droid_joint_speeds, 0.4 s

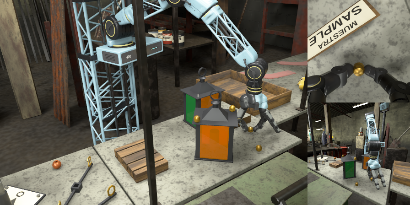R joints 5 63 12 77 -16 42 -25, 856 38 808, 0 0 -100, 79 62 0, 18, tips 0 -22 175, 30 110 169, 0 19 178, -30 110 169. Torso joints 568. Base. Camera 1318 -1059 1486, -63 65 -42, 74 67 -6

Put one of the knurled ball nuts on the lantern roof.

[0.04, -0.28, 0.11, 0.22, -0.06, 0.08, -0.08, 0.98, 0.000, 0.000, 0.000, 0.000, -0.019, 0.013, 0.000, 0.000, 0.000, 0.000, 0.000, 0.000, -0.001, 0.000, 0.000, 0.000]
